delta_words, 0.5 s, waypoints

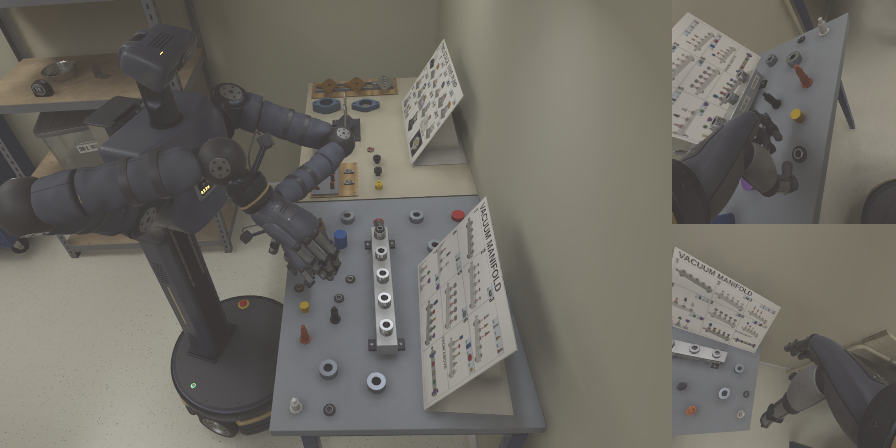R -99 629 573, 0 100 0, 93 0 -36, 96, tips 15 -12 123, 21 106 124, 4 106 125, -13 107 122, -28 104 102. L -164 1029 850, 0 100 1, -66 -1 75, 21, tips 16 -22 106, 17 -72 108, 6 -43 74, -10 -40 66, -21 -39 60. Base. Camera 1062, -5 69 72, 100 7 0

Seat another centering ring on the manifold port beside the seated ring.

R away 1 L left 6 down 15 near 4 cw 1 open 1t500500500i500500500m500500500l499500499 B500500500
